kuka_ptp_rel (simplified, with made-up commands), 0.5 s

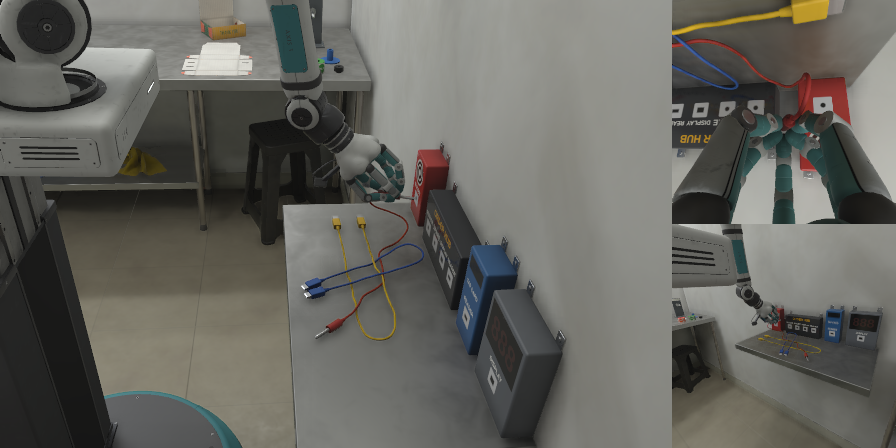R joints -32 55 113 47 -38 -48, 610 214 902, 73 -8 -68, 61 53 59, 6, tips 0 -15 145, 17 2 145, 6 7 143, -6 8 143, -8 -4 143. Torso joints 825. Camera 398 -819 1511, 8 83 -55, 100 -6 4

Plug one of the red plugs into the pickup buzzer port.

PTP_REL {A1 1.83, A2 -0.12, A3 0.22, A4 -24.13, A5 2.70, A6 5.61}
GRIP(0.5)
